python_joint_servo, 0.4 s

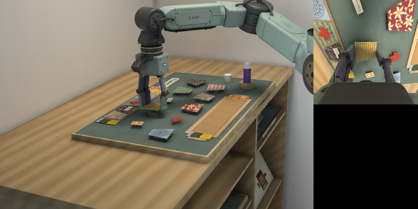R joints 54 105 -84 103 -73 93 -23, 713 -10 56, -1 0 -100, -95 30 1, 55. Torso joints 618. Camera 261 1292 527, 30 -89 -33, -95 -31 -4
arm.servo_j([0.950, 1.839, -1.459, 1.793, -1.281, 1.622, -0.399])
arm.gripper.move(0.055)
torso.move(0.618)

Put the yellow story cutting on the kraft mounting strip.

arm.servo_j([1.134, 1.866, -1.349, 1.872, -1.221, 1.683, -0.510])
arm.gripper.move(0.046)
